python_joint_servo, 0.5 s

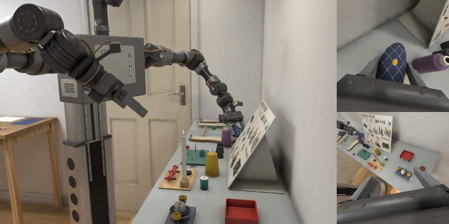R joints 88 64 -73 96 -65 30 -116, 555 -324 345, 22 71 -67, 94 -34 -5, 110. L joints 24 89 -71 94 -7 11 -110, 418 587 59, 57 -27 -78, -43 -90 0, 73. Torso joints 813. Base. Camera 1089 -825 464, -62 76 -18, 78 63 -3
right.servo_j([1.542, 1.125, -1.274, 1.682, -1.138, 0.522, -2.019])
right.gripper.move(0.110)
left.servo_j([0.425, 1.561, -1.232, 1.644, -0.130, 0.194, -1.918])
left.gripper.move(0.073)
torso.move(0.813)
base.move(0.000, 0.000, 0.000)

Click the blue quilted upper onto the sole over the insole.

left.servo_j([0.327, 1.627, -1.330, 1.891, 0.117, -0.217, -1.647])
left.gripper.move(0.069)
